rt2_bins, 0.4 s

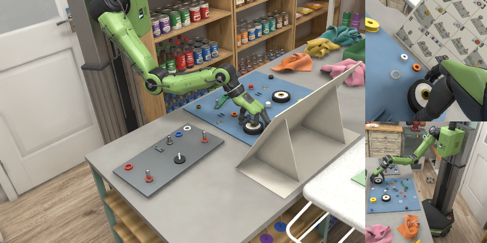R 650 -245 27, -1 0 -100, 97 -25 -1, 86, tips 15 -4 124, 23 97 126, 6 97 125, -10 40 66. Base. Camera 887 -1298 760, -37 75 -54, 92 37 -12

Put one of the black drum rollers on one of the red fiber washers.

0 128 128 128 128 128 128 53 128 133 128 128 125 128 128 124 128 128 128 128 128 128 128
